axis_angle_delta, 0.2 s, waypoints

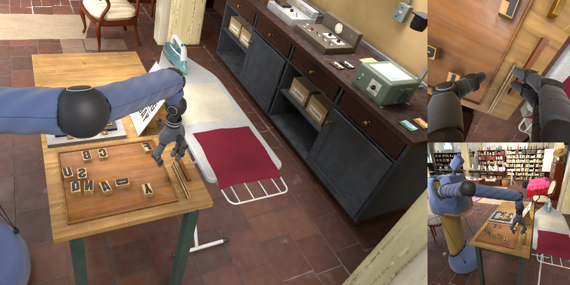R 886 -240 942, 0 1 -100, 92 39 0, 53, tips 0 -38 177, 15 38 178, -15 37 178. Base. Camera 506 -1172 1917, 40 65 -64, 91 -38 18

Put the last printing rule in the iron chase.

position: 2.2 -3.3 -0.1; rotation: -0.03 -0.02 -1.00 11.0; gripper: 5.4; thumb: 0.0 0.0 0.0; index: 0.0 0.0 0.0; middle: 0.0 0.0 0.0
